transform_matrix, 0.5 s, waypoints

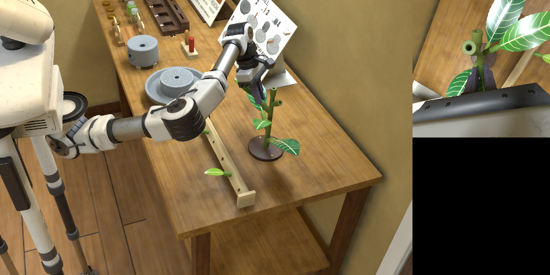R 824 85 206, 29 -23 -93, -66 -75 -2, 13. Base. Camera 416 -1002 1088, 16 72 -68, 98 -21 1
matrix: 0.694 -0.661 0.287 0.824 -0.620 -0.750 -0.229 0.085 0.366 -0.019 -0.930 0.206; gripper: 0.013
base: 0.000 0.000 0.000

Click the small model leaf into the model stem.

matrix: 0.694 -0.661 0.286 0.821 -0.620 -0.751 -0.229 0.088 0.366 -0.018 -0.930 0.211; gripper: 0.024
base: 0.000 0.000 0.001
